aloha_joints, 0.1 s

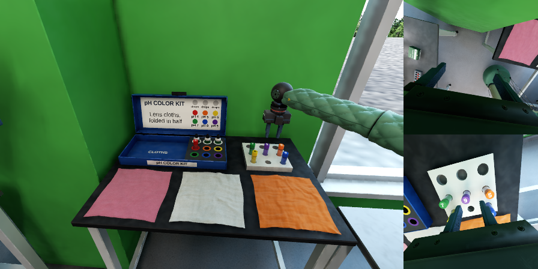R joints 88 37 -86 73 -93 91 -144, 960 -271 940, 0 1 -100, 0 -100 -1, 41. L joints 159 87 -137 105 98 -110 18, 581 679 1160, 0 0 -100, 0 -100 0, 110. Torso joints 609. Base. Camera 152 10 1393, 86 6 -50, 8 -100 0
[2.775, 1.522, -2.395, 1.826, 1.713, -1.918, 0.307, 1.00, 1.528, 0.646, -1.499, 1.276, -1.617, 1.590, -2.515, 0.37, 0.609, 0.000, 0.000, 0.000]

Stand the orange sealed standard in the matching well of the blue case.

[2.774, 1.522, -2.395, 1.825, 1.713, -1.918, 0.306, 1.00, 1.512, 0.685, -1.501, 1.265, -1.625, 1.576, -2.566, 0.37, 0.609, 0.000, 0.000, 0.000]
